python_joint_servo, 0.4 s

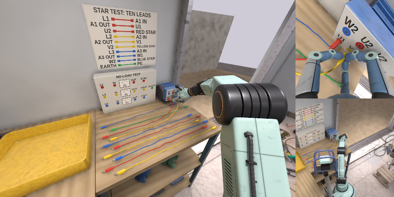R joints 41 21 80 62 54 1, 616 -280 917, 71 22 -67, 32 -95 2, 8, tips 0 -13 133, 8 4 132, -11 8 133. Torso joints 40. Base. Head -24 30. Camera 100 173 1307, 79 -35 -51, -41 -91 0
arm.servo_j([0.707, 0.367, 1.391, 1.088, 0.947, 0.019])
arm.gripper.move(0.008)
arm.move_thumb(0.000, -0.013, 0.133)
arm.move_index(0.008, 0.004, 0.132)
arm.move_middle(-0.011, 0.008, 0.133)
torso.move(0.040)
base.move(0.000, 0.000, 0.000)
head.move(-0.420, 0.532)

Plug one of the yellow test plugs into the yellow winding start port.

arm.servo_j([0.703, 0.377, 1.376, 1.084, 0.945, 0.028])
arm.gripper.move(0.000)
arm.move_thumb(0.000, -0.011, 0.131)
arm.move_index(0.007, 0.004, 0.131)
arm.move_middle(-0.008, 0.004, 0.130)
head.move(-0.419, 0.532)
